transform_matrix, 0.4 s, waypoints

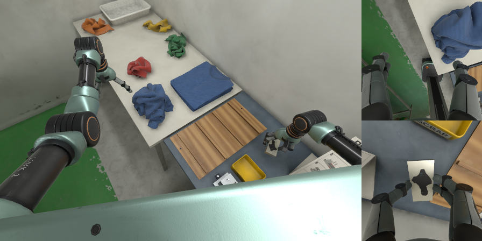R 331 -485 95, 1 1 -100, 62 79 1, 40, tips 0 -28 145, 12 29 146, -12 29 146. L 658 236 219, 0 0 -100, 0 -100 0, 126, tips 0 75 145, 12 -74 147, -12 -74 147. Base. Camera 121 -12 807, 50 -7 -87, -14 -99 0
right matrix: -0.788 0.616 0.008 0.331 0.616 0.788 0.010 -0.485 0.000 0.013 -1.000 0.095; gripper: 0.040; thumb: 0.000 -0.028 0.145; index: 0.012 0.029 0.146; middle: -0.012 0.029 0.146
left matrix: 1.000 0.000 -0.002 0.658 0.000 -1.000 0.002 0.236 -0.002 -0.002 -1.000 0.219; gripper: 0.126; thumb: 0.000 0.075 0.145; index: 0.012 -0.074 0.147; middle: -0.012 -0.074 0.147
base: 0.000 0.000 0.000

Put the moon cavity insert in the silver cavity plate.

right matrix: -0.787 0.617 0.006 0.333 0.617 0.787 0.008 -0.485 0.001 0.010 -1.000 0.095; gripper: 0.025; thumb: 0.000 -0.004 0.135; index: 0.012 0.008 0.140; middle: -0.012 0.008 0.140
left matrix: 1.000 0.000 -0.002 0.659 0.000 -1.000 0.001 0.236 -0.002 -0.001 -1.000 0.218
base: -0.039 0.021 -0.078
